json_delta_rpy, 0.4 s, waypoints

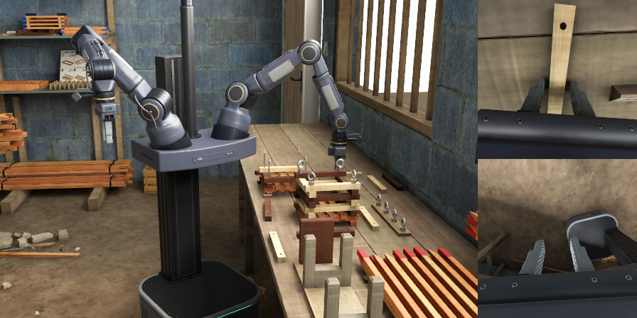R 241 -466 283, 0 0 -100, -99 16 0, 38. L 354 496 19, 0 0 -100, 79 -61 0, 38. Base. Camera 1863 -1065 670, -79 55 -27, 57 82 -1

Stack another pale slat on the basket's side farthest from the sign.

{"right": {"position": {"x": 0.1, "y": 0.0, "z": 0.0}}, "left": {"position": {"x": 0.3, "y": 0.0, "z": 0.1}, "grip": 0.00}}
